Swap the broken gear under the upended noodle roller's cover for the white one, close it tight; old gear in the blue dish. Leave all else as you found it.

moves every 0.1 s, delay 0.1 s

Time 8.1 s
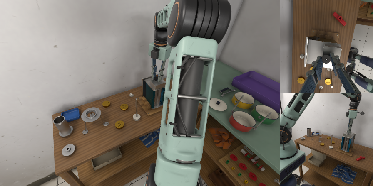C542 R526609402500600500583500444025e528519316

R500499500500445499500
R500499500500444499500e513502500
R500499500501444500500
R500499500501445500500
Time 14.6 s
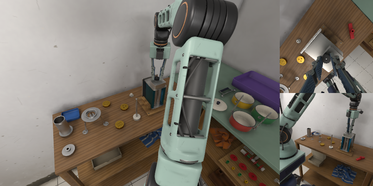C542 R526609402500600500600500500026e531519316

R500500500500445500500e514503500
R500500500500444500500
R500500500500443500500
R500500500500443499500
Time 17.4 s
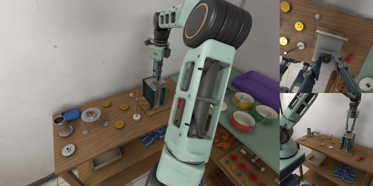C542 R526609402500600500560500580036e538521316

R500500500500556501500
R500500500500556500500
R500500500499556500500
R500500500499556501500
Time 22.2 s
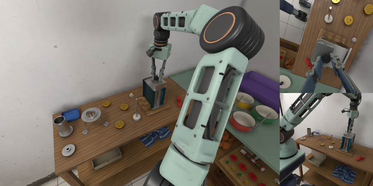C542 R526609402500600500410500544025e549526318

R500499499500504500511
R500499499500511500500
R500500500500529500500e495498499
R500501501500546500500
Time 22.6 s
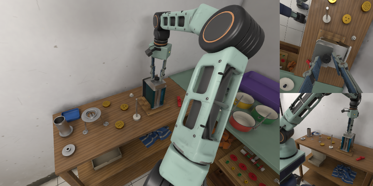C542 R526608402500600500416500554037e548525318

R500501500500555501500
R500500500500556501500
R500500500500556500500
R499500501500555500500
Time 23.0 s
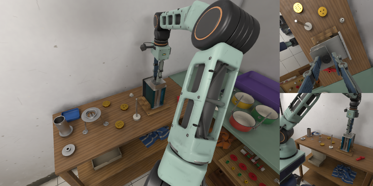C542 R526609402500600500481500598037e543523317

R500500500500556501500
R501499500500555501500e491497499
R500499500499556500500
R500500500499555500500
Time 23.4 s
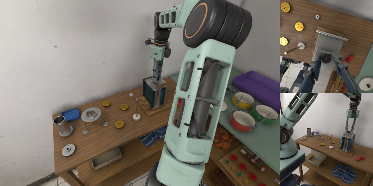C542 R526608402500600500560500580037e537520316

R499500500500556500500
R500500500500556501500
R500500500500556501500
R501500500500555500500
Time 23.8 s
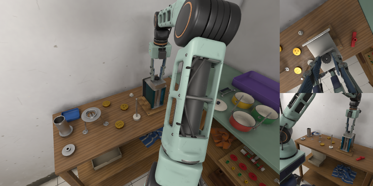C542 R526608402500600500600500509037e532519316

R500500500500555500500e492498500
R500500500500555500500
R500500500500556501500
R499500500500556501500
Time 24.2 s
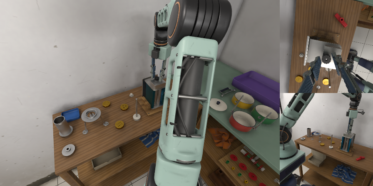C542 R526609402500600500574500432037e528519316

R500500500500556500500
R500500500500555500500
R500500500500556500500
R500500500500556501500e493500501
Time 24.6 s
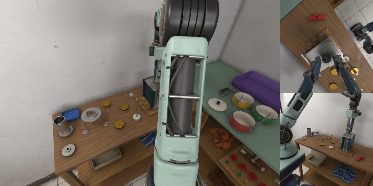C542 R526608402500600500500500400037e523518316

R500501500500556501500
R500500500500555500500
R500500500500555500500
R500500500500552501485
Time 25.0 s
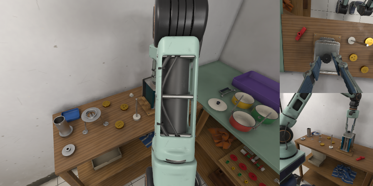C542 R526608402500600500426500433037e519518316

R500500500500529500500
R500500500500501500500
R500500500500473500500
R500500500500454500500
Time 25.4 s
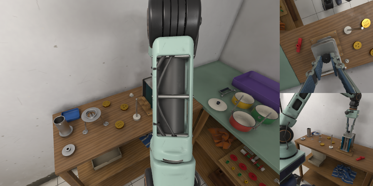C542 R526608402500600500410500456026e516518317

R500500500500446499500e513500500
R500500500500444499500
R500500500500443500500
R500500500500444500500
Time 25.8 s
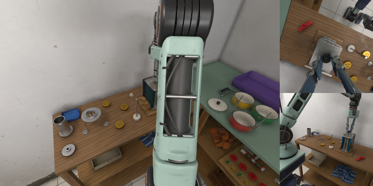C542 R526608402500600500469500405025e521518316

R500500500500444500500
R501500500500444500500
R501500501500444499500
R500500501501444499500
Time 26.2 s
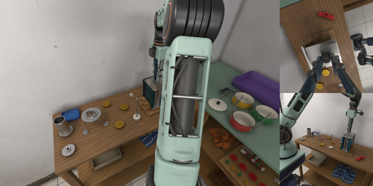C542 R526608402500600500550500414025e525518316

R500500501501445500500e513501499
R500500501500444500500
R500500501500443499500
R500500501501444499500
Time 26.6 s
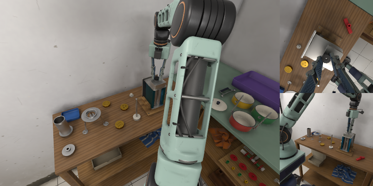C542 R526608402500600500598500479025e530519316

R500500501501445500500
R500500501500444500500e513503501
R500500501500444499500
R499500501501444500500
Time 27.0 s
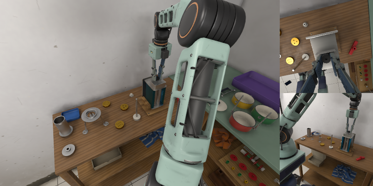C542 R526608402500600499582500558025e534520316

R499500501501443500500
R499500501501444500500e514505501
R499500501501444500500
R499500500501445500500
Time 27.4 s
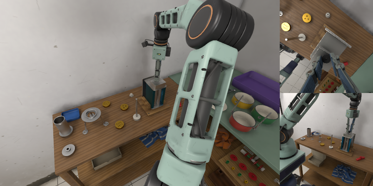C542 R526608402500600499511501599025e539522317

R499500500501445500500
R499500500501443500500
R499500500500444500500e516508502
R499500500500448500500
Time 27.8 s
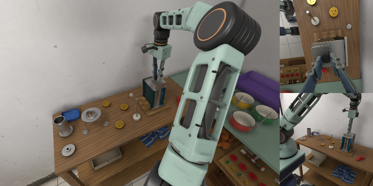C542 R526608402500600500434500575025e545524317

R500500500500467500500
hold
hold
hold
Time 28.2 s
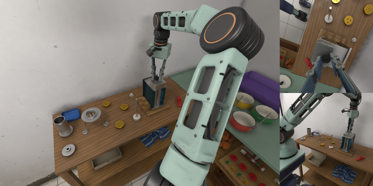C542 R526608402500600500410500544025e549526318

R500500499500504500511
R500500499500511500500
R499500500500529500500
R499500500500546500500
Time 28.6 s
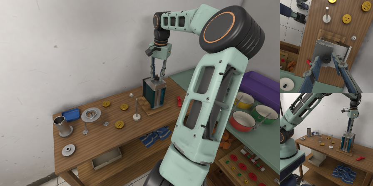C542 R526608402500600500416500554037e548526318

R500500500500555501500
R501500500500556501500
R500500500500556500500e489496499
R499500500500556500500
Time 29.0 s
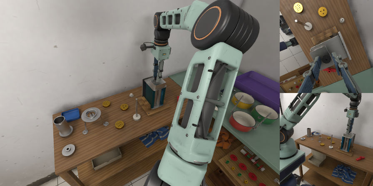C542 R526608402500600500481500598037e543523317

R500500500500556501500
R500500500499556501500
R500500500499555500500
R500500500500556500500
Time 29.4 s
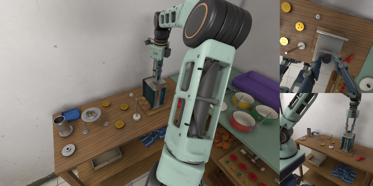C542 R526608402500600500560500580037e537521316

R500499500500555500500
R501499500500556500500
R500501501500556501500e492498500
R500500500500555501500
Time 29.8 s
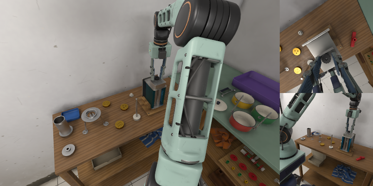C542 R526608402500600500600500509037e532519316

R500500500500556500500
R499500500500557500500
R500500500500557501500
R501500500500555501500
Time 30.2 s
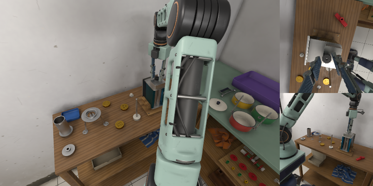C542 R526608402500600500573500432037e527518316

R500500500500555500500
R499500500500556500500e492500501
R500500500500556501500
R501500500500556501500
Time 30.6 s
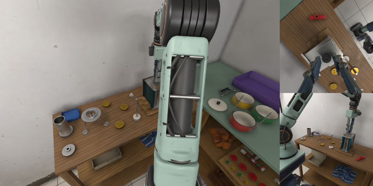C542 R526608402500600500500500400037e523518316

R500500500500556500500
R500500500499555500500
R500500500499556501500
R500501500500551500485
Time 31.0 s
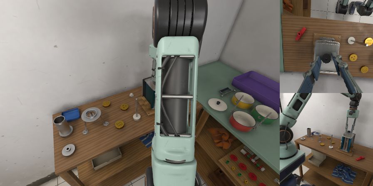C542 R526608402500600500426500433037e519518316

R500500500500529500500
R500500500500502500500
R500500500500474500500
R500500500500455499500e511499498
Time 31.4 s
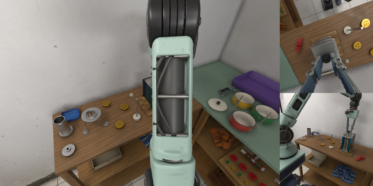C542 R526608402500600500410500456026e516518317

R500500500500447499500
R500500500500446500500
R500500500500445500500
R500500500500445500500
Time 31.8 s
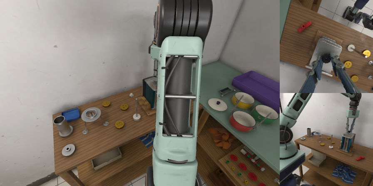C542 R526608402500600500467500405026e520518316

R500500500500446500500
R500500500500446500500
R500500500500446500500
R500500501500446500500e513501500
